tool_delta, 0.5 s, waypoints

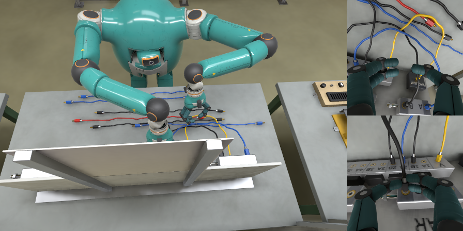R -24 745 199, 3 95 -31, 100 -1 6, 8, tips 0 -14 129, 12 9 130, -12 14 131. L 122 780 362, 13 94 -32, 92 0 40, 24, tips 0 21 129, 12 -20 130, -12 -20 130. Base. Camera 931, 3 90 44, 100 -3 0

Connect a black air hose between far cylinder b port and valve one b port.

R492500503500500500492t500518487i500486491m500482490 L499500501t500500500i500499500m500500500
